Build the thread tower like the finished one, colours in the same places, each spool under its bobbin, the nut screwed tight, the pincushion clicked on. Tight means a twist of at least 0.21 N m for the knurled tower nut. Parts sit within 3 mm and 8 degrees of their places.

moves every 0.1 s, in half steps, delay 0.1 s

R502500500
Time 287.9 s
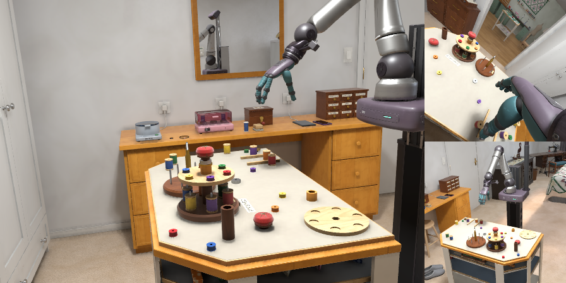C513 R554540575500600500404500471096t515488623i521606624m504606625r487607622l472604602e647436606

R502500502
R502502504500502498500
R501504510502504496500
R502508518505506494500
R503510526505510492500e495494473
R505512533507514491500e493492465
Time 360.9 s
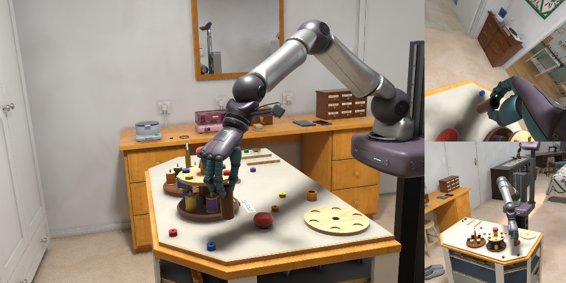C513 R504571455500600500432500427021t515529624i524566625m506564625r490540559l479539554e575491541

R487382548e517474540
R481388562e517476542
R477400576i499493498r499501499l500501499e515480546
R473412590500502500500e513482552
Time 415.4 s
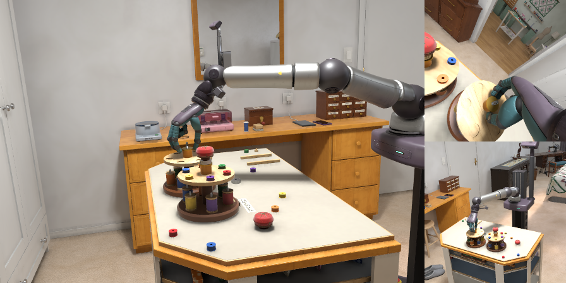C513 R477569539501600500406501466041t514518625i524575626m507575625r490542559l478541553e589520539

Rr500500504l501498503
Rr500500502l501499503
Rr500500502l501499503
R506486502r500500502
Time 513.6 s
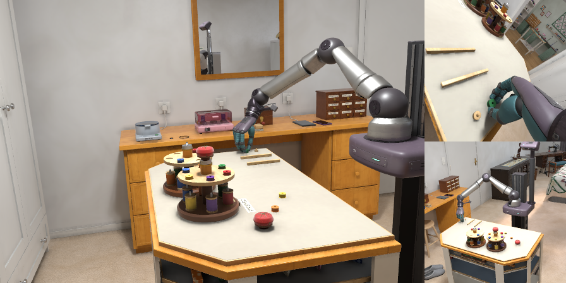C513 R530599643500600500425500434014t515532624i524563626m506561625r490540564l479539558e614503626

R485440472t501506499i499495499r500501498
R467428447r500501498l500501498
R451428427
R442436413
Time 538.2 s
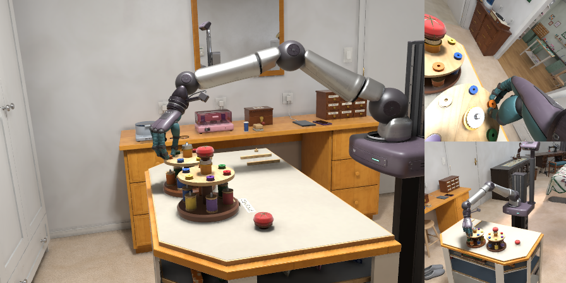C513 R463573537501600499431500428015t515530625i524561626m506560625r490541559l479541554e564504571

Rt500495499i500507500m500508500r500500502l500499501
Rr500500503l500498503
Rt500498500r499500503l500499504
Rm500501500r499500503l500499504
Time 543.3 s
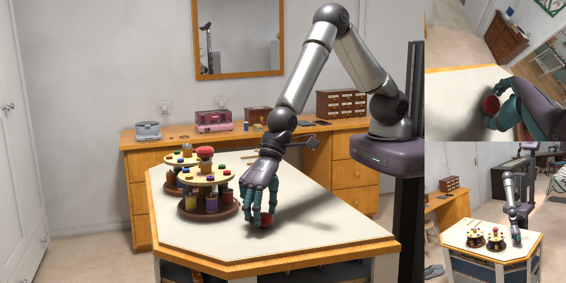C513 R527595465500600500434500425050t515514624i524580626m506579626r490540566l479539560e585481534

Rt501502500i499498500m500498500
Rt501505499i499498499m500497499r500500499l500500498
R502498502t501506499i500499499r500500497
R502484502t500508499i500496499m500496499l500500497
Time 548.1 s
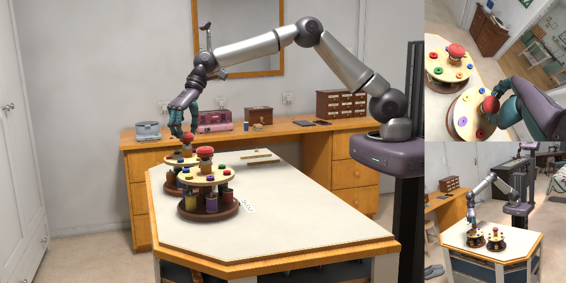C513 R477558539500600499430499428038t514520624i524573625m506573625r490541560l478540554e579487574

Rt501508499i500497500m499494499
Rt501510498m499494498r500501499
Rt501511498i500496500m500493498r500501498l500500499
R502500500t501512498i500495499r500500499
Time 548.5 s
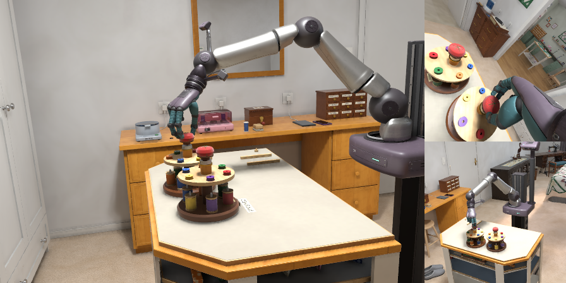C513 R477558539500600499431499428037t515521624i524573626m506573626r490542560l478541554e579487574

R502502500t501513498i499494499m500492498r500500501l501500500
R502506500t501515497m500491497l501500501
R502510500t501516497i499494499m500490497
R502514500t501517496
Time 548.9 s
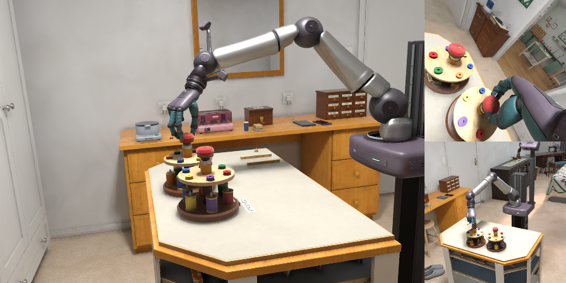C513 R477558539500600499430499428037t515521624i524572625m506573625r490542560l479540554e579487574

R504520500t502519496i499493499m500490497
R504524500t502520496m500489497
R502528500t502520495
R502532500i499491498
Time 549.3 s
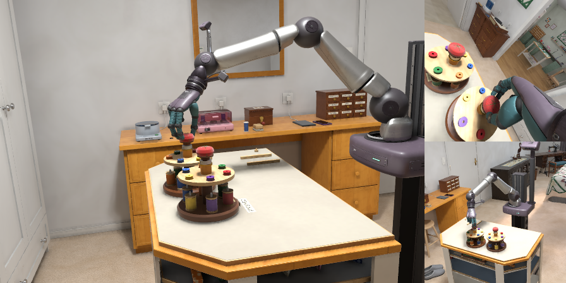C513 R477559539499600499430499428036t514521624i524572625m506572625r490542560l479541554e579487575

R502532500
R502534500
hold
R504528500
R504518500
R504510500
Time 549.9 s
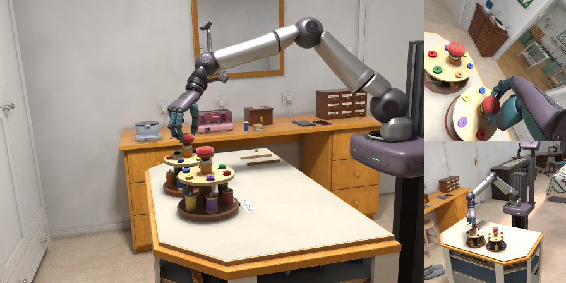C513 R477559539498600499430498428036t514520624i524571625m506571625r490542560l479541554e578487575

R504504500
R504500500
R504500500500500498500
hold
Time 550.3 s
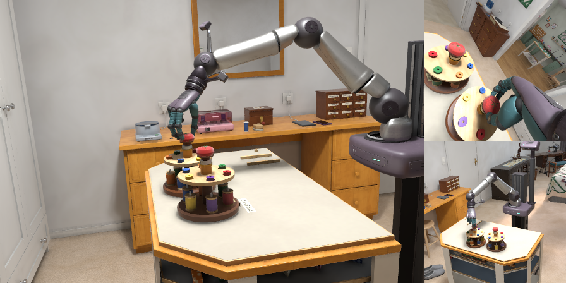C513 R477559539499600499430499428036t514520624i524571625m506572625r490542560l479541554e579487574

R504502500t502522495i498490498m500489496
Rt502523495m500488496
Rt503524494i499489498r500500499
Rt503525494m500487496l500500499
R504496500t503526493i499488497r500500498
R504492500t502524494i498489498m499488496r500501498l500501498
Rt502519496i498491498m499489496r500501498
Rt502516497i499493499m500491497r499501498l500501498
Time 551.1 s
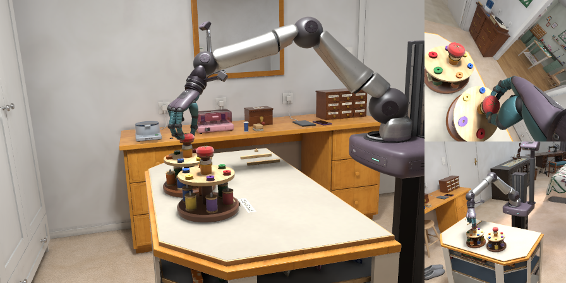C513 R477558539500600499430500428035t514521624i524571625m506572626r490542558l478541553e579487574

Rt502513498i499494499m500492498
R502494500t501512498m501493498
Rt501510499i499495499r500500499
hold
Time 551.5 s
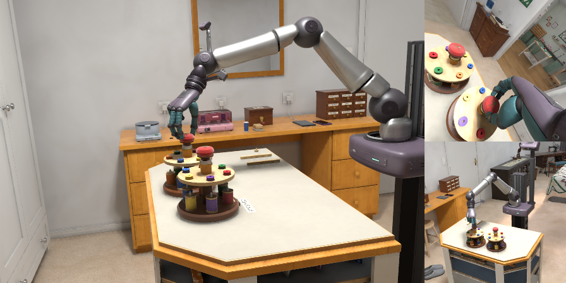C513 R477558539500600499430500428036t514521624i524571626m506573626r490543557l478542551e579487574

Rt500505499i500498499m500497499
Rt500500499i500501500m499501500r500500501
Rt500497499i500503500m499503500
Rt500496500i500505500m499506500
Rt500490500i500511500m500510500r500499502l500499501
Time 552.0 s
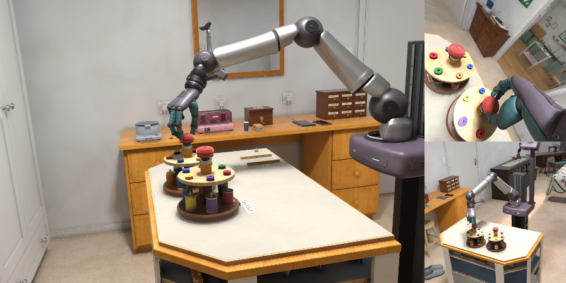C513 R477557539500600499430500428037t514520624i524572625m506573626r490543557l478542551e579487574

Rr500500503l501497503
Rt501495500r500500504l501498505
Rr500500504
Rr500500503l500500502
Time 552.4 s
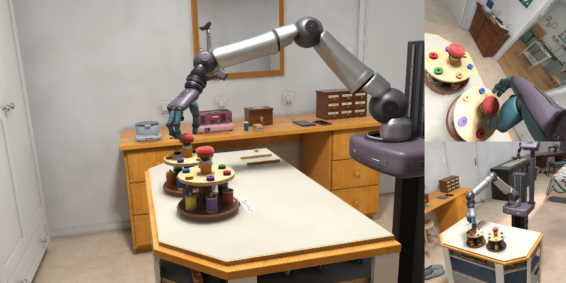C513 R477558539500600499430500428056t514511624i524582625m506582626r490542560l479539554e579487574

Rl500500502
R504486502r500500502
R506462504l500500502
R516436514t500497500i500503500m500503499
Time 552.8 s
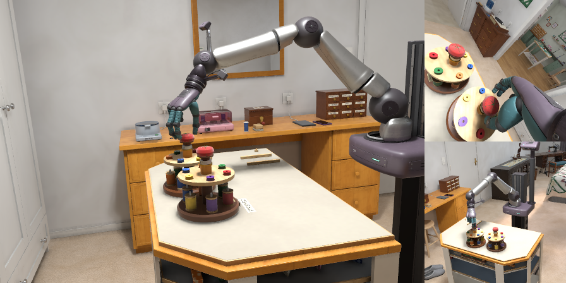C513 R477557539500600499430500428056t515511624i524582625m506583626r490542563l478539557e579487574

R531420531r500499501l501500502
R549418551
R565426565r500499501
R569442569r500499501
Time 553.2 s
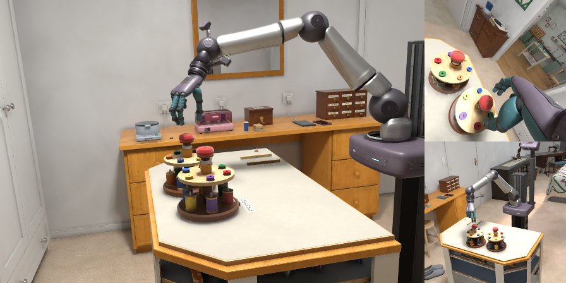C513 R481546543500600500430500428061t515509624i524585625m506585625r490541565l479539559e585481575

R563454561
R547470545
hold
R512494510
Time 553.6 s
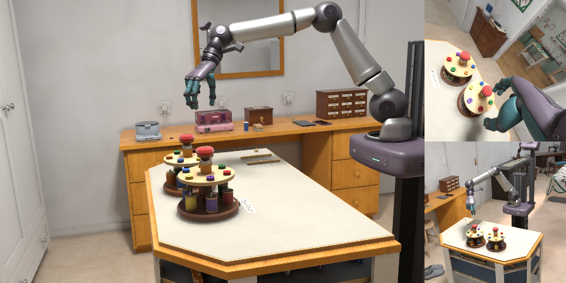C513 R492537554500600499430499428062t515508624i524585625m506586625r490540566l479539560e596475579

hold
R502498500
hold
hold
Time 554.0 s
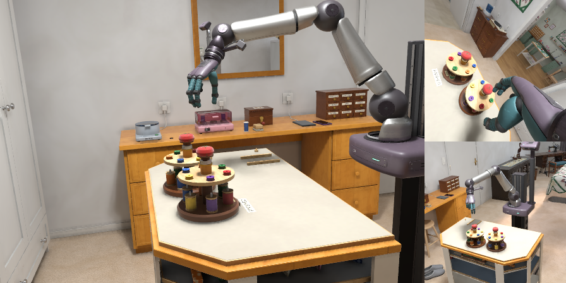C513 R493536555500600499430500428062t515508624i524585625m506586625r490540566l479539560e597474579

hold
hold
hold
hold
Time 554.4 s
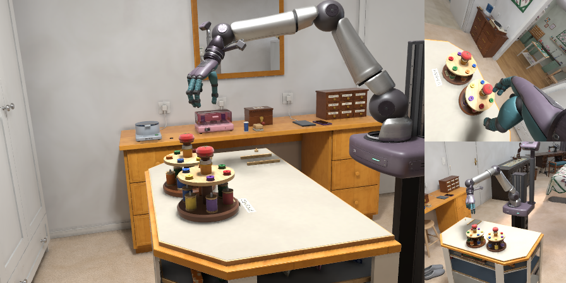C513 R493536555500600499430500428062t515508624i524585625m506586625r490540566l479539560e597474579

hold
hold
hold
hold
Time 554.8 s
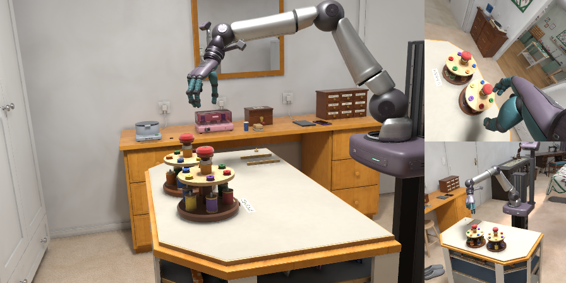C513 R493536555500600499430500428062t515508624i524585625m506586625r490540566l479539560e597474579

done
